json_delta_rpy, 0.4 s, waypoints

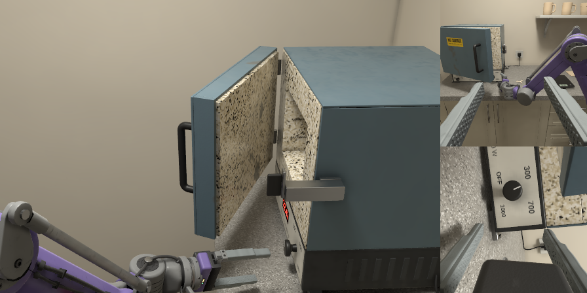R 434 -612 990, 30 -94 -18, -20 -24 95, 80. L 345 55 1319, -1 -100 -7, -100 0 9, 80. Camera -315 -499 1647, 89 -4 -45, -4 -100 0

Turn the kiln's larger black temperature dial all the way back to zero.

{"right": {"position": {"x": 38.2, "y": -40.5, "z": -13.6}, "rotation": {"roll": -3.2, "pitch": -10.8, "yaw": -10.3}, "grip": 0.81}, "left": {"position": {"x": 0.1, "y": -0.2, "z": 0.0}}}
